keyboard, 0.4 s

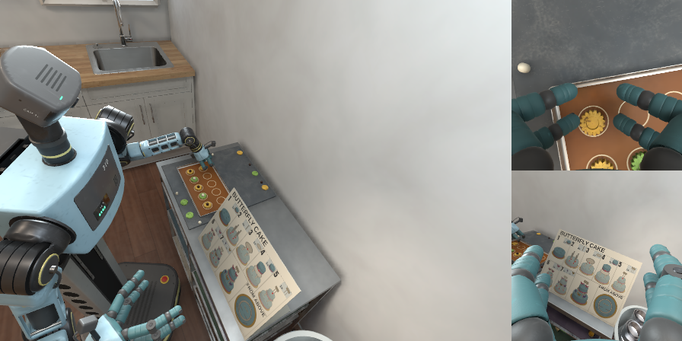R -128 588 177, 63 7 77, 76 -26 -59, 112, tips 19 -66 131, 19 66 131, -19 66 131, -19 -66 131. L -114 941 947, 44 89 15, 33 0 -94, 35, tips 19 26 110, 19 -25 110, -19 -26 110, -19 25 110. Base. Camera 988, 10 71 70, 99 -14 0

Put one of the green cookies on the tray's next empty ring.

L> d86 r10 i1 e2 l3 x1
